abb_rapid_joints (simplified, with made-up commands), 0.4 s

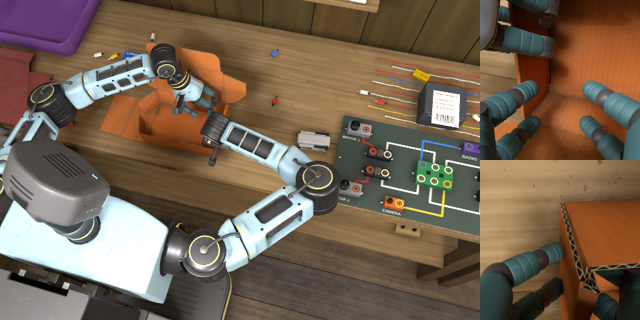R joints 90 49 -104 119 -114 67 166, 465 -131 34, 31 10 -95, -3 99 10, 3, tips 18 -3 128, 19 16 129, -19 17 129, -19 -2 128. L joints 78 11 -75 74 -96 80 152, 520 -64 102, 3 -35 -94, -2 94 -35, 37, tips 19 27 131, 19 -26 131, -19 -26 131, -19 27 131. Torso joints 614. Base. Camera -65 -378 1181, 38 14 -91, 26 -96 -4
T_ROB_R: MoveAbsJ [89.6,48.6,-104.4,118.8,-113.9,66.5,165.6], v10, fine, tool0;
T_ROB_R: g_MoveTo 2.8;
T_ROB_R: Set_thumb [18.5,-2.9,127.8];
T_ROB_R: Set_index [18.6,16.1,128.7];
T_ROB_R: Set_middle [-18.6,16.7,128.9];
T_ROB_R: Set_ring [-18.6,-2.0,127.7];
T_ROB_L: MoveAbsJ [78.0,11.2,-75.3,74.4,-96.2,79.9,151.9], v10, fine, tool0;
T_ROB_L: g_MoveTo 37.0;
T_ROB_L: Set_thumb [18.7,26.9,131.1];
T_ROB_L: Set_index [18.6,-26.3,130.7];
T_ROB_L: Set_middle [-18.6,-26.4,131.1];
T_ROB_L: Set_ring [-18.6,26.7,131.3];
Set_torso [614.2];
Set_base [0.0,0.0,0.0];

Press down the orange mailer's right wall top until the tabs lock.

T_ROB_R: MoveAbsJ [89.4,48.5,-104.5,118.6,-114.0,66.4,165.7], v10, fine, tool0;
T_ROB_R: g_MoveTo 0.0;
T_ROB_R: Set_thumb [18.5,14.2,117.7];
T_ROB_R: Set_index [18.6,-8.9,115.7];
T_ROB_R: Set_middle [-18.6,-12.3,112.9];
T_ROB_R: Set_ring [-18.6,25.0,107.6];
T_ROB_L: MoveAbsJ [76.0,7.6,-75.1,71.6,-97.6,74.5,152.2], v100, fine, tool0;
T_ROB_L: g_MoveTo 37.7;
T_ROB_L: Set_thumb [18.7,27.5,131.6];
T_ROB_L: Set_index [18.6,-26.8,130.8];
T_ROB_L: Set_middle [-18.6,-26.2,131.3];
T_ROB_L: Set_ring [-18.6,28.0,131.2];
Set_base [0.0,0.1,0.0];
